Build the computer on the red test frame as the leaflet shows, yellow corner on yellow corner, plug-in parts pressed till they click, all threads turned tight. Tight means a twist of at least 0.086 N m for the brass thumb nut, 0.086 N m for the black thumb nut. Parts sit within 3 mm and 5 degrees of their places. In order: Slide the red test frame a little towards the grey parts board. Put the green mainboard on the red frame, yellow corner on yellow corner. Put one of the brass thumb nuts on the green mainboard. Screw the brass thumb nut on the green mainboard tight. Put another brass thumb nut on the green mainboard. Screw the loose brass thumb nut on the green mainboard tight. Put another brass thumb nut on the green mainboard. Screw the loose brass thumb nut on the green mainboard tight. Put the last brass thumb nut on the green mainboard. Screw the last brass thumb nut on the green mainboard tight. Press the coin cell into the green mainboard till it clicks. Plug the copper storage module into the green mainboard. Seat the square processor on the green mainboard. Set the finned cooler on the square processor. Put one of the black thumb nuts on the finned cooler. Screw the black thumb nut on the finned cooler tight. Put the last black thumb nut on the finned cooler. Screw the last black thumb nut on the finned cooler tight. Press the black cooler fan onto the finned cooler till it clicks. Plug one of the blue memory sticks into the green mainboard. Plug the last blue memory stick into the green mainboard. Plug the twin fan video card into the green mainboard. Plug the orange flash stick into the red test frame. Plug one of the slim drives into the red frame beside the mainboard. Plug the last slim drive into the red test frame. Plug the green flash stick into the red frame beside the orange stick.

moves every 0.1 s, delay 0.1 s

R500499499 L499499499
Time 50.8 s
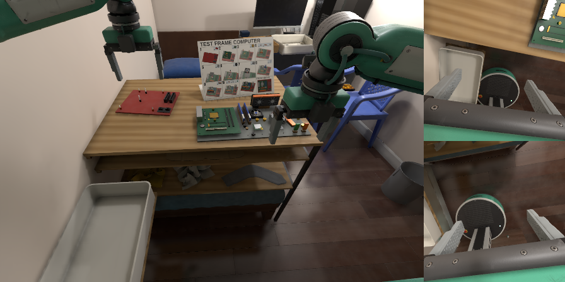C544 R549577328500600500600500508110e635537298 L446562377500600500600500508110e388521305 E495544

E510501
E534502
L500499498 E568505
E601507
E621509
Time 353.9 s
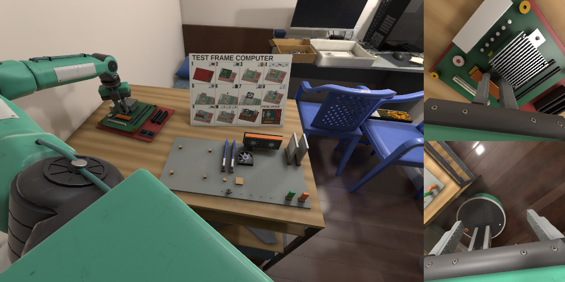C548 R606575264500600500577500436110e646534181 L398632415500600500595500531017e371551328 E540547

hold
L500499499500502500493
L500499499500507500500
L499499499500525500500
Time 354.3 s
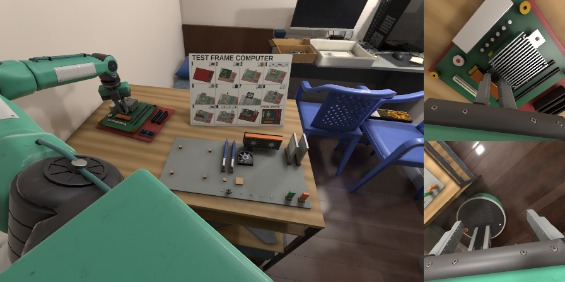C548 R606575264500600500577500436110e646534181 L398631415500600500596500529014e371551328 E540547

L498499499500545500500
L498499499500554500496
L497499500500556500500
L498499500500557500500e500505501
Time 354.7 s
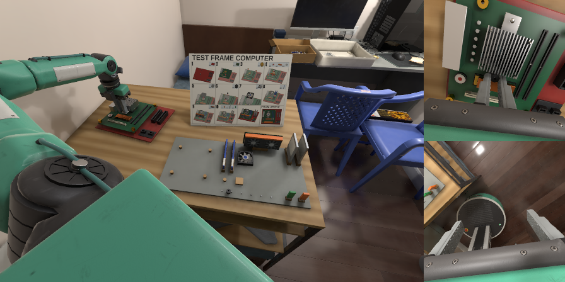C548 R606575264500600500577500436110e646534182 L397631415501600500595499467013e372551328 E540547

L498499500500553501500
L499499500500534501500
hold
L500499499501502500500
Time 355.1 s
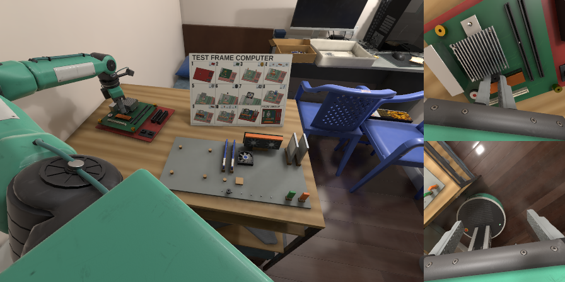C548 R606575264500600500577500436110e646534182 L396631415500600500559500419013e372552328 E540547

hold
hold
L500499499500498500510
L500499498500493500504
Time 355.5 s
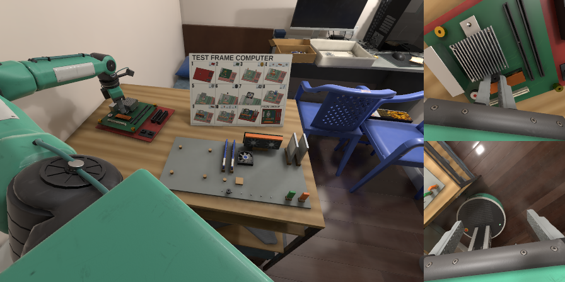C548 R606575264500600500577500436110e646534182 L396631415500600500559500420015e371552328 E540547

L501499498500474500500
L502498497500455500500
L503498497500446500500
L502498498501444500500
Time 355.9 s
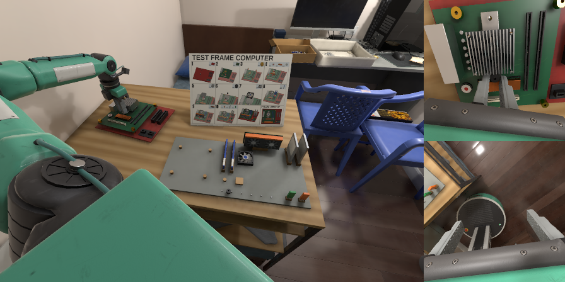C548 R606575264500600500577500436110e646534181 L397631415500600500588500453017e371551328 E540547

L502498499501444500500
L502499499500447500500
L502499499500467499500
L501498499501487500500
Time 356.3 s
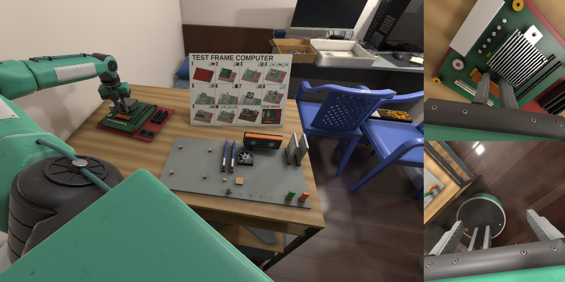C548 R606575264500600500577500436110e646534181 L398631415500600500596500527017e372551328 E540547

hold
L500498498500500500500
hold
L500499499500501500493
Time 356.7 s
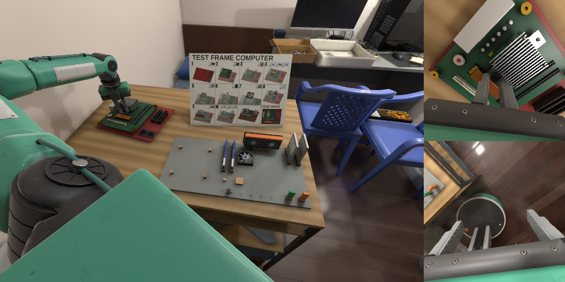C548 R606575264500600500577500436110e646534181 L398631415500600500595500531017e371551328 E540547

L500499499500502500500
L500499499500507500500
L499499499500525500500
L498499499500545500496
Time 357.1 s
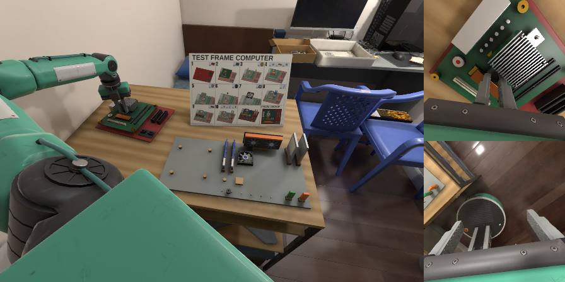C548 R606575264500600500577500436110e646534181 L398631415500600500597500523014e372551328 E540547

L497499499500554500505
L497499500500556500500e499504499
L498499500500556500500
L498499501500553501500
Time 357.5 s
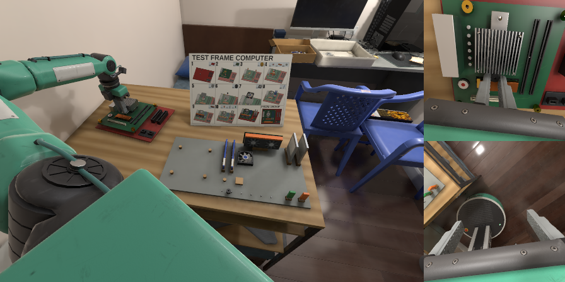C548 R606575264500600500577500436110e646534182 L397631415501600500586500449014e371551328 E540547

L499499500500534501500
hold
hold
hold
